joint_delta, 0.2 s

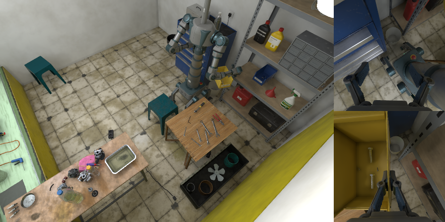R joints -28 11 31 117 51 -93 99, 215 -350 708, 19 42 -89, 88 -47 -3, 2. L joints -47 2 -11 134 8 -60 148, 186 123 713, 40 -28 -87, -59 -80 -1, 96. Torso joints 379. Base. Camera -1325 -1046 2302, 34 42 -84, 77 -64 0

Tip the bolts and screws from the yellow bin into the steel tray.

R494493481513493492504498 B500500500
